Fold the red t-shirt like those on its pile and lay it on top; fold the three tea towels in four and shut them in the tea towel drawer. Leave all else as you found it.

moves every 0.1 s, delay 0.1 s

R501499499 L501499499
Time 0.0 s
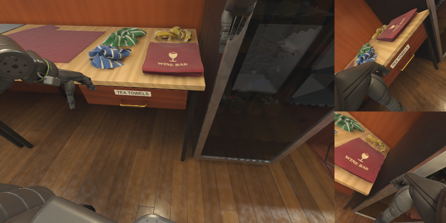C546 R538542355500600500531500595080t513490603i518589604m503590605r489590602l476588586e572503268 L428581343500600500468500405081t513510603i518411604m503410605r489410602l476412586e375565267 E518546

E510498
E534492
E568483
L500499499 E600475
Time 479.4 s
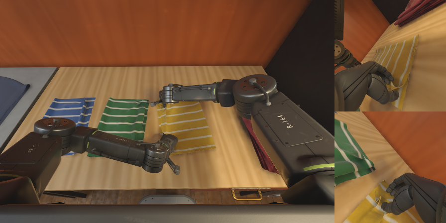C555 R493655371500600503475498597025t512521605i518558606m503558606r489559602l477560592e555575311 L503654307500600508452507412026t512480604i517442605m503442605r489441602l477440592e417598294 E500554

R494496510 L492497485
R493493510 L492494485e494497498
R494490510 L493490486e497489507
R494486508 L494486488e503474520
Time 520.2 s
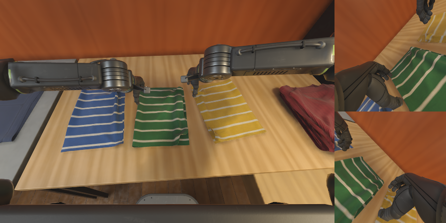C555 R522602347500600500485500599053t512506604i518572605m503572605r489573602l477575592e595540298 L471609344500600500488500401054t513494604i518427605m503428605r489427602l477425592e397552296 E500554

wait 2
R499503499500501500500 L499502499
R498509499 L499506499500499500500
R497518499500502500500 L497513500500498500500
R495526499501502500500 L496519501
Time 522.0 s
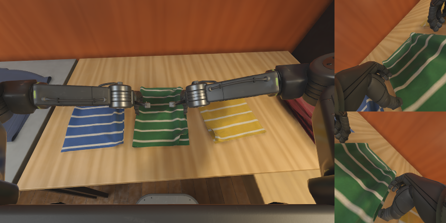C555 R517630347500600500494500600053t512506604i518572605m503572605r489573602l477575592e587556305 L467630346500600500496500400054t513494604i518427605m503428605r489427602l477425592e398562297 E500554

hold
R500502499 L501502499
R500505499 L501505499
R501509499 L500509499
R501513499 L500513499
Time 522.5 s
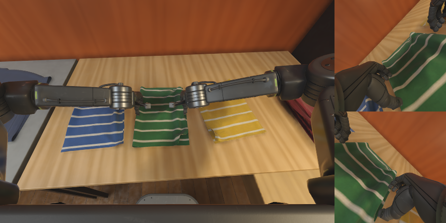C555 R517631347500600500494500600053t512506604i518572605m503572605r489573602l477575592e586556305 L467631346500600500496500400054t513494604i518427605m503428605r489427602l477425592e398563297 E500554

R501515499 L500515499
R500516499 L501516500
R500514499 L501514500
R500511499501500500500 L500511500
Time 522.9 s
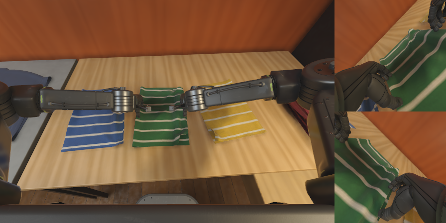C555 R517636347500600500494500600053t512506604i518572605m503572605r489573602l477575592e586559305 L467636346500600500497499400054t513494604i518427605m503428605r489427602l477425592e399566297 E500554

L500506499
R500503499
Ri500501500 Lm500499500
Lr500499500
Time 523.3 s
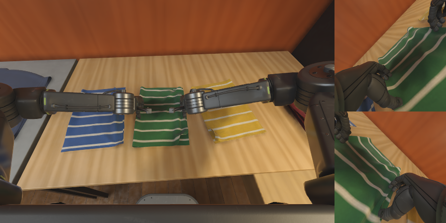C555 R517638347500600501494499600053t512506604i518572605m503572605r489573602l477575592e585561306 L467638346500600500496500400054t513494604i518427605m503428605r489428602l477425592e399567297 E500554

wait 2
Rm500501500
R500501499 L500501499
L500502499
R500502499
hold
L500502500500500499500
Rm501500501 Lm500500501
R501502500i499500500 L500503500
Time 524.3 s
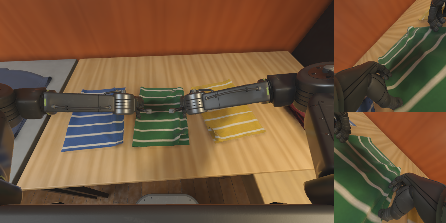C555 R517638347500600501494499600054t512506604i518573605m503573605r489573602l477575592e585562306 L467638346500600500496500400054t513494604i518427605m503427605r489427602l477425592e399568298 E500554

hold
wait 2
Rm501500499
hold
R500502500
